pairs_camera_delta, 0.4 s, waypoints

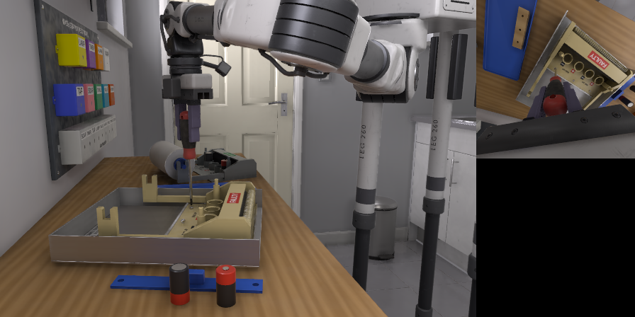R -101 -48 797, 1 98 19, 68 13 -73, 31. Base. Camera 278, -1 -98 -19

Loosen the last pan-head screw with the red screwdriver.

position x=-1 y=+0 z=+2 rotation rx=+0.6 ry=+35.7 rz=+6.7 grip=-10
